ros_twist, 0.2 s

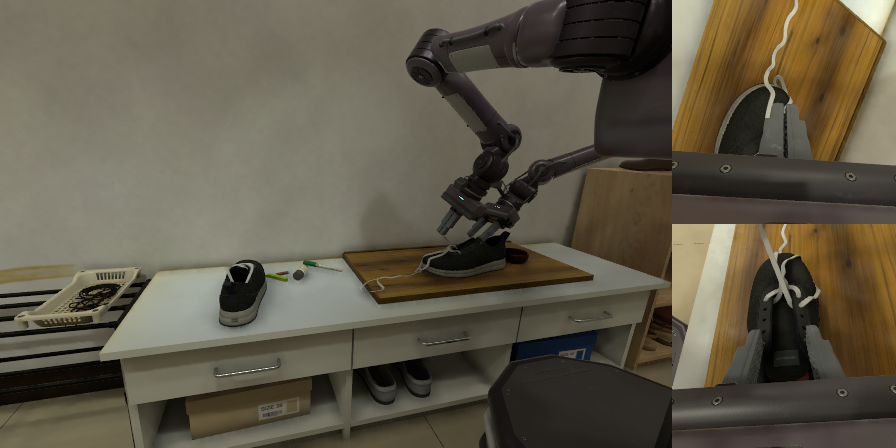R 488 29 531, -7 77 -64, 100 8 -1, 41. L 443 184 569, 31 37 -88, 87 27 42, 1. Base. Camera -331 704 808, 94 -25 -25, -25 -97 2

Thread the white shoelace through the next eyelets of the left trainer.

right_twist: {linear: {x: 0.000, y: 0.000, z: 0.000}, angular: {x: 0.00, y: 0.00, z: 0.00}}
right_gripper: {position: 0.040}
left_twist: {linear: {x: -0.005, y: 0.076, z: 0.044}, angular: {x: 0.52, y: -0.46, z: -0.83}}
left_gripper: {position: 0.000}
cmd_vel: {linear: {x: 0.000, y: 0.000}, angular: {z: 0.00}}
